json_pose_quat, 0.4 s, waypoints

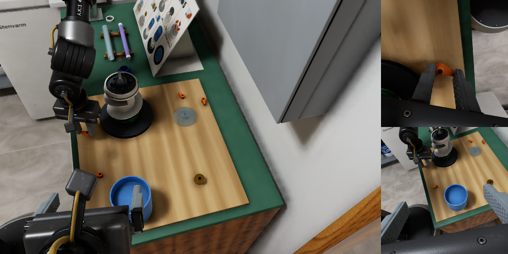R 453 -132 390, 2 76 -65, 100 0 3, 110. L 347 230 58, 0 0 -100, -97 24 0, 27. Camera 541 -329 837, 12 57 -81, 99 -12 6
{"right": {"position": [0.453, -0.132, 0.390], "rotation": [0.288, -0.639, -0.644, -0.306], "gripper": 0.110}, "left": {"position": [0.347, 0.230, 0.058], "rotation": [0.001, 0.615, -0.788, 0.002], "gripper": 0.027}}

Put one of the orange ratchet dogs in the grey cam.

{"right": {"position": [0.453, -0.133, 0.390]}, "left": {"position": [0.353, 0.234, 0.125], "rotation": [-0.001, 0.796, -0.605, 0.001], "gripper": 0.000}}
